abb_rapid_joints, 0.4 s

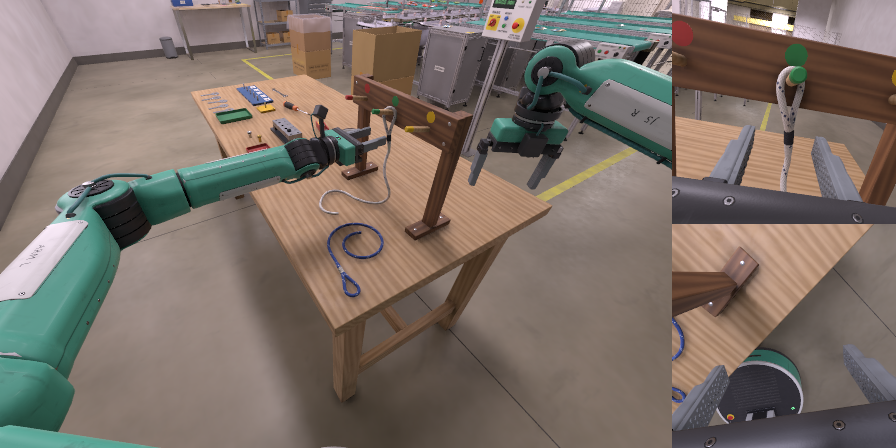R joints 100 44 -86 86 -84 102 -137, 652 -284 221, 0 0 -100, 0 -100 0, 110. L joints 82 28 -87 78 -135 -5 37, 814 -14 230, 60 -80 3, -80 -60 0, 55. Torso joints 539. Camera 139 8 536, 73 8 -68, 11 -99 0
T_ROB_R: MoveAbsJ [100.2,44.0,-85.6,85.6,-83.6,101.8,-137.5], vmax, fine, tool0;
T_ROB_R: g_MoveTo 110.0;
T_ROB_L: MoveAbsJ [81.5,28.1,-87.0,77.7,-134.6,-5.3,37.3], vmax, fine, tool0;
T_ROB_L: g_MoveTo 55.1;
Set_torso [539.0];

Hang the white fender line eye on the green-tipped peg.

T_ROB_R: MoveAbsJ [100.2,44.0,-85.6,85.6,-83.6,101.8,-137.4], vmax, fine, tool0;
T_ROB_L: MoveAbsJ [80.3,32.9,-85.5,83.4,-134.2,-4.2,36.1], vmax, fine, tool0;
